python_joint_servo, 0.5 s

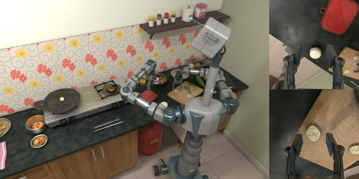R joints 97 20 -98 77 -86 83 -101, 575 -72 895, 1 0 -100, -39 -92 0, 52. L joints 106 50 -81 104 102 -106 110, 469 239 1064, 0 1 -100, 79 -61 0, 52. Torso joints 308. Base. Camera -793 649 2121, 75 -16 -64, -22 -98 0
right.servo_j([1.698, 0.344, -1.713, 1.337, -1.502, 1.452, -1.756])
right.gripper.move(0.052)
left.servo_j([1.858, 0.865, -1.407, 1.819, 1.786, -1.854, 1.911])
left.gripper.move(0.052)
torso.move(0.308)
base.move(0.000, 0.000, 0.000)

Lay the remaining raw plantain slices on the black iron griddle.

right.servo_j([1.685, 0.339, -1.716, 1.326, -1.509, 1.444, -1.817])
left.gripper.move(0.053)
